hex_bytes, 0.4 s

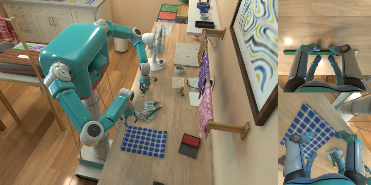R -71 958 767, 0 100 0, 23 0 97, 69, tips 0 -41 123, 41 0 123, 0 41 123, -41 0 123. L 39 1089 1197, 0 100 0, 55 0 -84, 31, tips 0 22 123, 22 0 122, 0 -22 123, -22 0 122. Base. Camera 2011, 0 69 73, 100 1 0

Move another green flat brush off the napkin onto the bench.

8008008008008008007358008008008008008008008008008008008007FE7FB7BE800800800BD88008008007F880080C80080080080180080B800800800
